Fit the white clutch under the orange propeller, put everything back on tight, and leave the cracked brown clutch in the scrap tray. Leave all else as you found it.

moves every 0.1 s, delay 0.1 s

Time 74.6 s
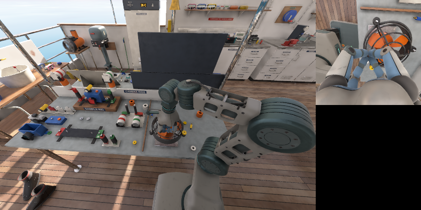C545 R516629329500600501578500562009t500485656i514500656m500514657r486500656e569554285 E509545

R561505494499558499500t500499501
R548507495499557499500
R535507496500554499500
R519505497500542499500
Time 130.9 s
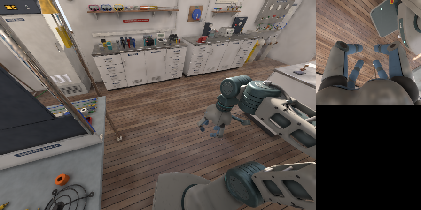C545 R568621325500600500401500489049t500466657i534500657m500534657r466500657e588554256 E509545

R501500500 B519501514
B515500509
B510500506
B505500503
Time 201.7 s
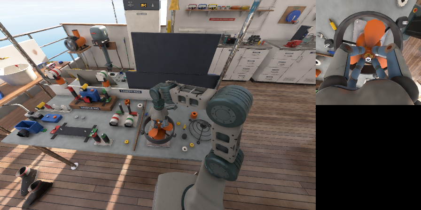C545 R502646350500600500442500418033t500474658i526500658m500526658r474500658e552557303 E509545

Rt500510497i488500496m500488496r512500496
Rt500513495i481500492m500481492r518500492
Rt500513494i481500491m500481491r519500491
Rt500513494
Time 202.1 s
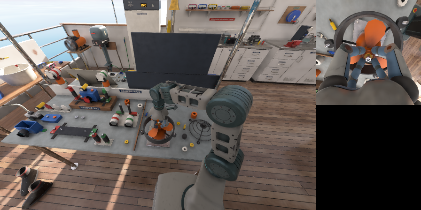C545 R502646350500600500442500418030t500476658i525500657m500525657r475500658e552557303 E509545

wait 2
R500498499
R500497499
R500496500
R500496500
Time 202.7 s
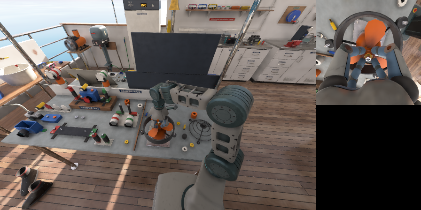C545 R502646350500600500442500418030t500476657i525500657m500525657r476500658e552557303 E509545

hold
R500498499
hold
hold
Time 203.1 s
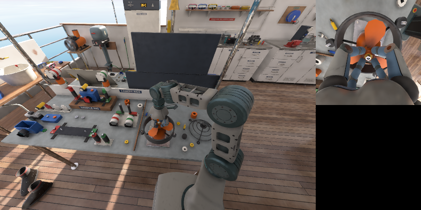C545 R502645350500600500442500418030t500476657i525500657m500525657r476500657e552557303 E509545

hold
R500497500
R500494500
R500491500
R500488500
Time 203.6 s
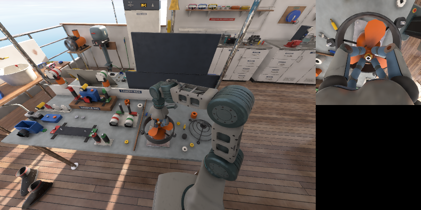C545 R502644350500600500442500418030t500476657i525500657m500525657r476500657e552557303 E509545

R500484500
R500481500
R500477500
R500475501
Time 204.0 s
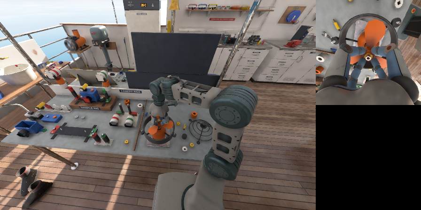C545 R502637350500600500442500418030t500476657i525500657m500525657r476500657e554556302 E509545

R504479505
R508484511
R514488519
R519491526
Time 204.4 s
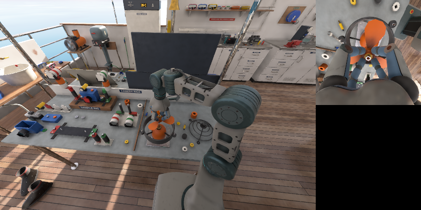C545 R504628352500600500442500418030t500476657i525500657m500525657r476500657e555555301 E509545

R523494532
R525496535
R526498536
R527501537
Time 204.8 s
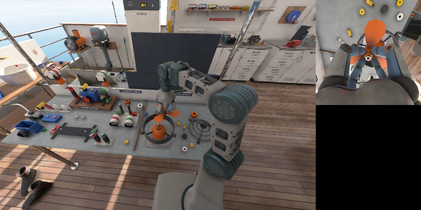C545 R513626365500600500443500418030t500476657i525500657m500525657r476500657e555557306 E509545

R527504537
R526507536
R524513533
R521519530
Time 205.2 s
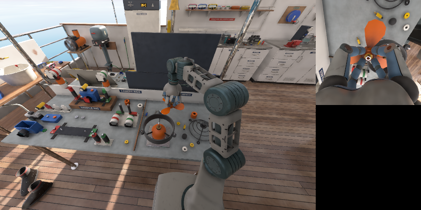C545 R524627381500600500442500418030t500476657i525500657m500525657r476500657e555560316 E509545

R517527526
R514534520
R510539513e504514513
R506542507
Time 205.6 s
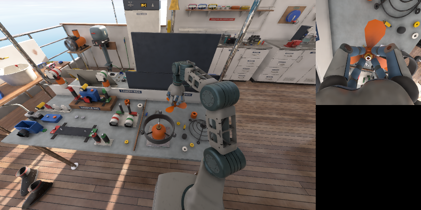C545 R532638392500600500443500418030t500476657i525500657m500525657r476500657e556565324 E509545

R502542503
R500540501
R500535500
R500529499
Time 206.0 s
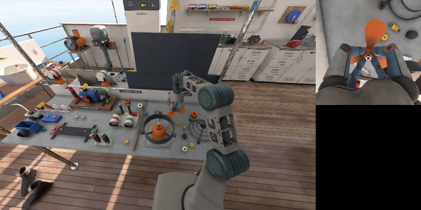C545 R533656394500600500442500418030t500476657i525500657m500525657r476500657e556570329 E509545

R500524499
R500522499
R500521500
R500521500
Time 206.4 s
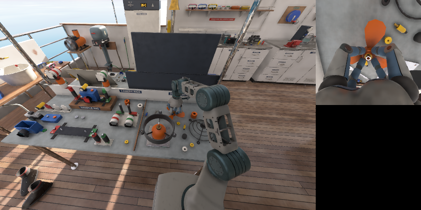C545 R533667394500600500442500418030t500476657i525500657m500525657r476500657e555574331 E509545

R500517500
R500513500
R500510500
R500510500
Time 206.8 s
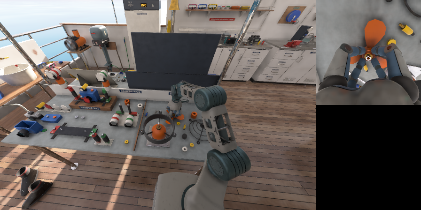C545 R533675394500600500442500418030t500476657i525500657m500525657r476500657e554576333 E509545

R500506500
hold
hold
Rt500509496i486500494m501486494r514500494
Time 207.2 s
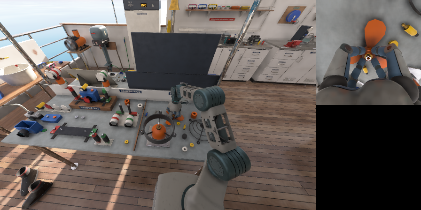C545 R533678394500600500442500418030t500476657i525500657m500525657r476500657e554577334 E509545

Rt500503499i495500498m500495498r505500498
Rt500499500i501500500m500501500r499500500
R500498500t500497500i503500500m500503500r497500500
R500494500t500495500i505500500m500505500r495500500
R500489500t500495500i505500500m500505500r495500500
R500481500i503500500m500503500
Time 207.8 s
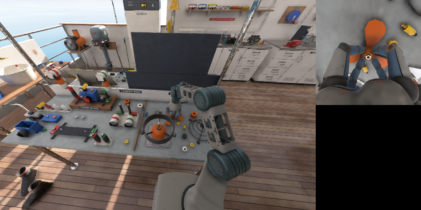C545 R533676394500600500442500418039t500471658i529500658m500529658r471500658e554577334 E509545

R500477500t500499500
R500484500
R500494500
hold
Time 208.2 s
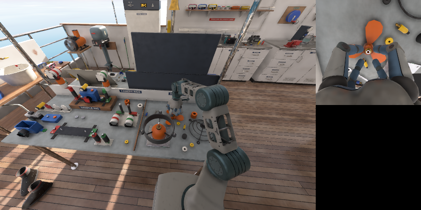C545 R533669394500600500442500418043t500469658i531500658m500531658r469500658e555574332 E509545

R500500500
R500498500t500499500i502500500m500502500r499500500
R500488500
R499475498
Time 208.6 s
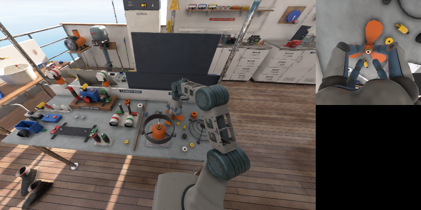C545 R533668394500600500442500418044t500469658i532500658m500532658r468500658e555574332 E509545

R493460490499503500500t500499500
R486451481499505500500
R478450470500506500500
R473454461500506500500
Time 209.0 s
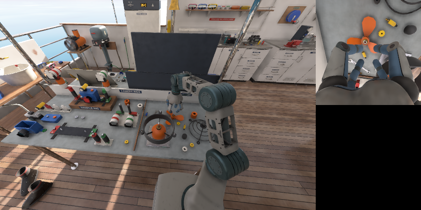C545 R529651389500600500439500421046t500467658i533500658m500533658r468500658e555568325 E509545

R468462454499506500500
R464471451499506500500
R462480448499506500500
R462487446499507500500
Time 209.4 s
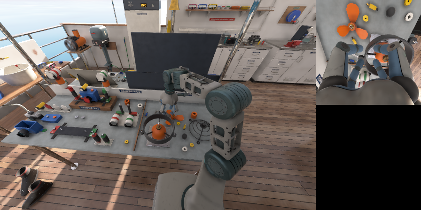C545 R516636369500600501432501427046t500467658i533500658m500533658r468500658e555559311 E509545

R466497452499507500500
R472508461499507500500
R483523477498505500500
R494533491499503500500
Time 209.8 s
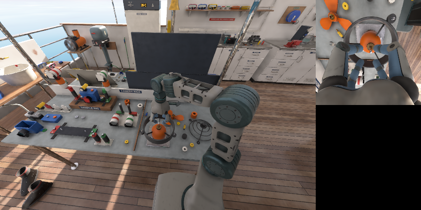C545 R503636351500600501425501434046t500467658i533500658m500533658r468500658e554555302 E509545

R499537498e495507507
R500533500
R501526500
R500518500
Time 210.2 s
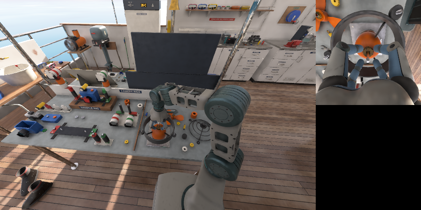C545 R502651350500600500424500435046t500467658i533500658m500533658r468500658e551558304 E509545

R500510500
hold
hold
hold
Rt500513500i488500500m500488500r513500500
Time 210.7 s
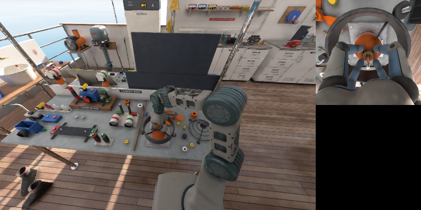C545 R502654350500600500424500435046t500467658i533500658m500533658r468500658e550558305 E509545

hold
Rt500509500i488500500m500488500r508500500
Rt500503497i497500497m500496497r506500496
Rt500508494i489500493m500488493r514500492
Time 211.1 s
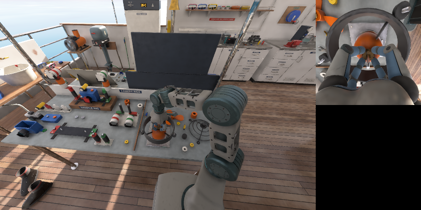C545 R502654350500600500424500435032t500475659i525500659m500526659r474500660e550558305 E509545

Rt500511493i485500491m500484491r518500490
Rt500508496i489500494m500488494r514500493
hold
hold
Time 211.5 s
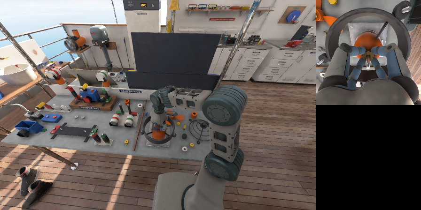C545 R502654350500600500424500435031t500475657i525500656m500525657r475500657e550558305 E509545

R500488499i490500496
R500475499
R500462500
R502455500i488500495m500488494r514500493
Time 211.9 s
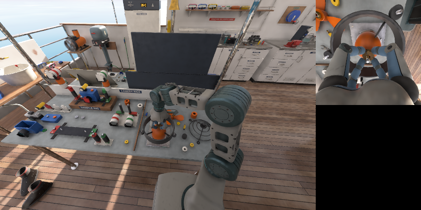C545 R502647350500600500424500435031t500475657i525500656m500525657r475500657e551557304 E509545

R510458497
R521466492t500510496i486500494m499485493r516500492
R539475486t500511495i485499493m499484492r518499491
R552481480499500500500i484499492m499483492r519499491
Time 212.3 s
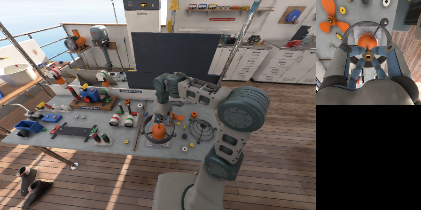C545 R508631348500600500424500435031t500475657i525500656m500525657r475500657e558555298 E509545

R559486477
R560489478i484499493m499483492r519499491
R560491478
R561492477
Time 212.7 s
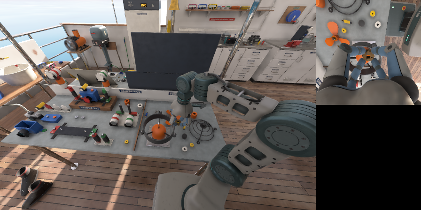C545 R533625339499600500424500435030t500475656i525500656m500525656r475500657e575553283 E509545

R560492477
R556493479
R546494483
R535495487
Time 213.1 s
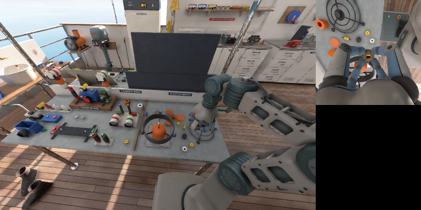C545 R557622330499600500424499435030t500475656i525500656m500525656r475500657e585554265 E509545

R525497491
R518498494t500509497i487499495m499486494r516499493
R510499497t500507497i490499496m499489495r513499494
Ri490499496m499489495r513499495
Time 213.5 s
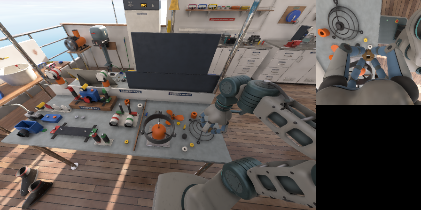C545 R567621326500600500424499435031t500475657i525500657m500525656r475500657e587555257 E509545

Ri489499495m499489495r513499494
Ri489499495m499488495r513499494
Ri489499495m499488495r513499494
Ri490499495m499488495r513499494 B500500497
Ri490499496m499488495r513499494 B500500492
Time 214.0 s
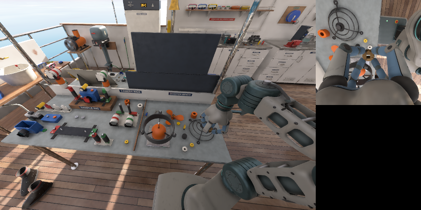C545 R568621326500600500424500435031t500475657i525500656m500525657r475500657e587555257 E509545

Ri490499496m499488495r513499494 B500500485
Ri490499496m499488495r513499494 B500500479
Ri489499496m499488495r513499494 B500500473
Ri489499496m499488495r513499494 B500500468
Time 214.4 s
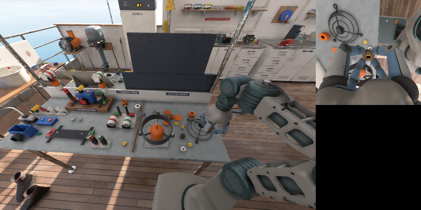C545 R568621326500600500424500435031t500475657i525500656m500525657r475500657e587555257 E509545

Ri489499496m499488495r513499494 B500500462
Ri489499495m499488495r513499494 B500500457
Ri489498495m499488495r513498494 B500500452
R501500500i489498495m499488495r513498494 B500500448
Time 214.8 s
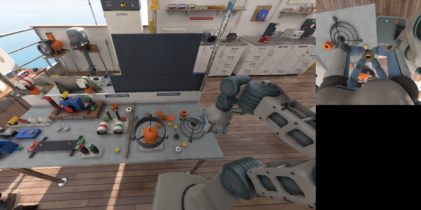C545 R568621326500600500424500435031t500475657i525500657m500525657r475500657e587555257 E509545

Ri490498495m499488495r513498494 B500500444
R501500500500501500500i490498496m499488495r514498494 B500500439
Ri490498496m499488495r514498494 B500500435
Ri490498496m499488495r513498494 B500500431
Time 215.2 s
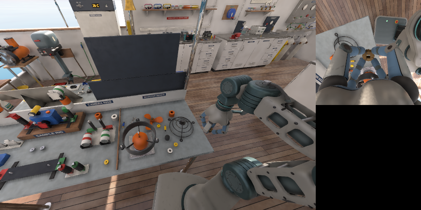C545 R568621326500600500423500436031t500475657i525500656m500525657r475500657e587555257 E509545

Ri489498496m499488495r513498494 B500500428
Ri490498496m499488495r513498494 B500500425
Ri490498496m499488495r514498494 B500500422
Ri489498495m499488495r513498494 B500500420
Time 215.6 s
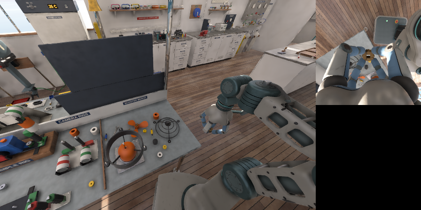C545 R568621326500600500423500436031t500475657i525500656m500525657r475500657e587555256 E509545

Ri489498495m499488495r513498494 B500500418
Ri490498495m499488495r513498494 B500500416
Ri490498496m498488495r514498494 B500500415
Ri490498496m498488495r514498494 B500500415
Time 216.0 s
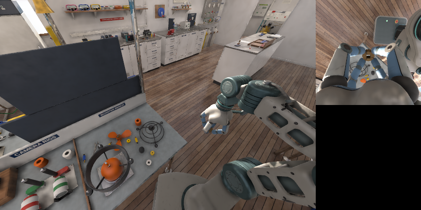C545 R568621326500600500423500436031t500475656i525500656m500525657r475500657e587555256 E509545

Ri490498496m498488495r514498494 B500500415
Ri490498496m498488495r514498494 B500500415
Ri490498496m498488495r514498494 B500500415
Ri490498496m498488495r514498494 B500500416
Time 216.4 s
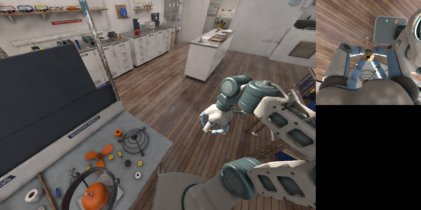C545 R568621326500600500423500436031t500475656i525500656m500525657r475500657e587555256 E509545

Ri490498496m498488495r514498494 B500500418
Ri490498496m498488495r514498494 B500500421
Ri490498496m498488495r514498494 B500500423
Ri490498496m498488495r514498494 B500500425
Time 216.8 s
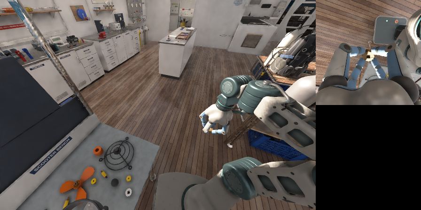C545 R568621326500600500423500436031t500475656i525500656m500525657r475500657e587555256 E509545

Ri490498496m498488495r514498494 B500500428
Ri490498496m498489495r514498494 B500500432
Ri490498496m498489495r514498494 B500500436
Ri490498496m498488495r514498494 B500500440
